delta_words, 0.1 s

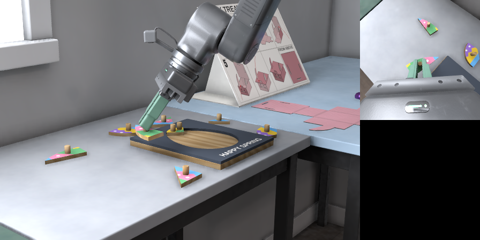R -66 298 1056, -56 83 -8, -14 0 99, 11. Camera 1158, 0 27 96, 100 0 0

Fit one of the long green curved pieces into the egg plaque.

R right 7 down 1 away 12 cw 9 tipright 2 close 11
